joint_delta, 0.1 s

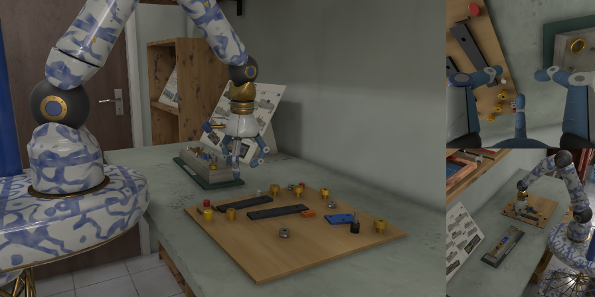R joints 16 26 16 116 -4 38 -46, 472 3 77, 2 8 -100, 67 73 7, 56, tips 0 -42 144, 29 17 135, -28 16 134. Torso joints 588. Base. Camera 39 -784 351, 42 87 -24, 90 -44 -1

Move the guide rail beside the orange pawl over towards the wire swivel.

R560521514483467511361493t500511490i500500499m500500499
